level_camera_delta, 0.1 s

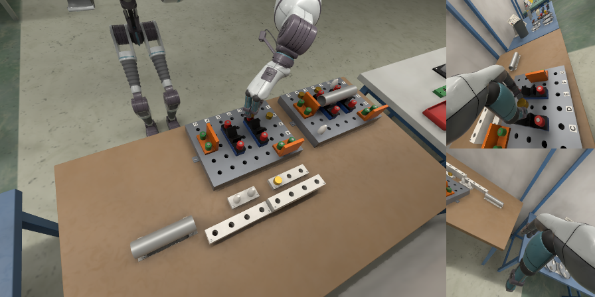R -575 358 440, 0 100 0, 38 0 -92, 119, tips 21 -14 152, 30 130 154, 6 130 155. L 148 513 477, -1 100 -3, 57 3 82, 11, tips 21 -36 153, 24 -78 154, 9 -56 78. Base. Camera 674, 7 85 52, 100 -9 0

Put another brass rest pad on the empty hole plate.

R500500500500500500500t500500500i500500500m500500500 L471526532501503502489t502483495i503516495m500500500 B500500500
